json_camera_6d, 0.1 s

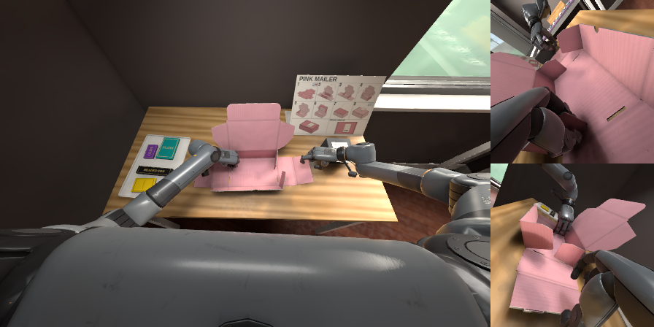R 306 4 787, -28 42 87, -89 -45 -7, 32, tips 17 13 110, 27 80 112, 6 44 75, -13 40 67. L -70 9 819, 0 30 95, -99 12 -4, 0, tips 18 -39 123, 24 -53 124, 6 -52 123, -13 -50 120. Base. Head 3 61. Camera 1542, 0 -48 -88
{"right": {"position": [0.306, 0.004, 0.787], "rotation": [-0.359, 0.791, -0.495, -0.891, -0.448, -0.070], "gripper": 0.032, "thumb": [0.017, 0.013, 0.110], "index": [0.027, 0.080, 0.112], "middle": [0.006, 0.044, 0.075], "ring": [-0.013, 0.040, 0.067]}, "left": {"position": [-0.070, 0.009, 0.819], "rotation": [0.131, 0.946, -0.297, -0.991, 0.124, -0.043], "gripper": 0.000, "thumb": [0.018, -0.039, 0.123], "index": [0.024, -0.053, 0.124], "middle": [0.006, -0.052, 0.123], "ring": [-0.013, -0.050, 0.120]}, "base": [0.000, 0.000, 0.000], "head": [0.044, 1.070]}

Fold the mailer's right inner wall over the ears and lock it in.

{"right": {"position": [0.313, 0.011, 0.801], "rotation": [-0.426, 0.765, -0.483, -0.833, -0.540, -0.120], "gripper": 0.032, "thumb": [0.017, 0.013, 0.111], "index": [0.027, 0.080, 0.112], "middle": [0.006, 0.044, 0.075], "ring": [-0.013, 0.040, 0.067]}, "left": {"position": [-0.073, 0.021, 0.836], "rotation": [0.125, 0.942, -0.313, -0.992, 0.113, -0.056], "gripper": 0.000, "thumb": [0.021, -0.068, 0.109], "index": [0.023, -0.036, 0.116], "middle": [0.006, -0.047, 0.120], "ring": [-0.013, -0.047, 0.119]}, "base": [0.000, 0.000, 0.000], "head": [0.044, 1.070]}
